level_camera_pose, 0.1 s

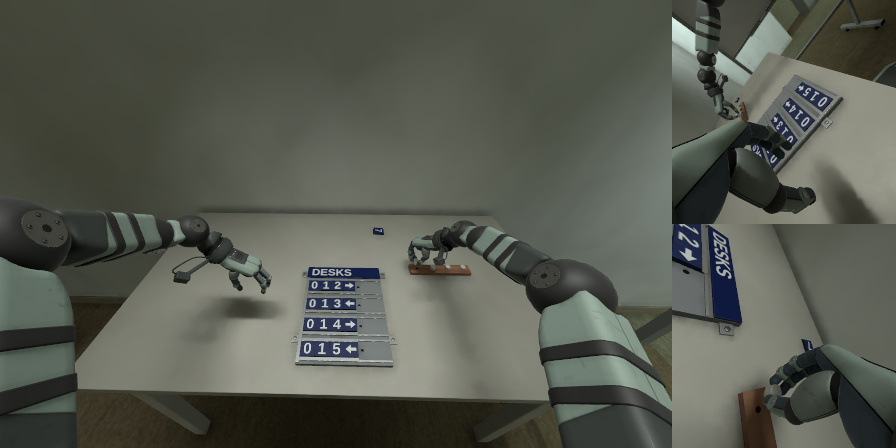R 266 580 539, -1 100 1, -60 -1 80, 9, tips 13 28 104, 20 50 105, 5 50 105, -8 34 50. L -215 504 374, 0 100 0, -100 0 2, 48, tips 13 -9 105, 20 -69 106, 5 -69 105, -8 -34 55. Base. Camera 642, 0 62 78, 100 0 0
R566645385499600501440499580009t500500500i500500500m500500500r500500500 L446626343500600500400500502048t500500500i500500500m500500500r500500500 B500500500

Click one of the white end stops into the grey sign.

R556643381499600501457499590000t501511496i499495498m500494498r500500498 Li500499500
